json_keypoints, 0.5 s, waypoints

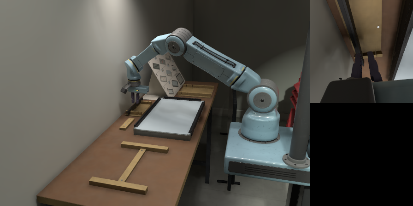R 691 -167 67, 6 -1 -100, -100 -1 -6, 14. Base. Camera 135 1144 583, 30 -89 -35, -95 -31 -3
{"arm": {"points": [683.6, -165.4, 187.1, 707.8, -166.4, 68.4, 673.8, -166.8, 66.3]}, "base": [0.0, 0.0, 0.000]}

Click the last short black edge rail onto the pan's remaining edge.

{"arm": {"points": [688.2, -208.1, 159.8, 719.3, -209.0, 42.7, 685.5, -209.2, 38.7]}}
